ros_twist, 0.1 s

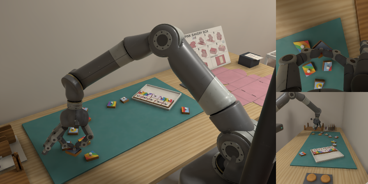R 568 351 82, -17 22 -96, 38 92 15, 5, tips 0 -17 158, 30 112 167, 0 11 160, -30 112 167. Base. Camera -216 596 806, 70 -51 -51, -59 -81 0

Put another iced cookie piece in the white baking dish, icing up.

twist: {linear: {x: 0.103, y: -0.229, z: 0.035}, angular: {x: -0.05, y: 0.02, z: -1.23}}
gripper: {position: 0.000}
thumb: {thumb_x: 0.000, thumb_y: 0.000, thumb_z: 0.000}
index: {index_x: 0.000, index_y: -0.023, index_z: 0.017}
middle: {middle_x: 0.000, middle_y: 0.000, middle_z: 0.000}
ring: {ring_x: 0.000, ring_y: -0.024, ring_z: 0.018}
cmd_vel: {linear: {x: 0.000, y: 0.000}, angular: {z: 0.00}}
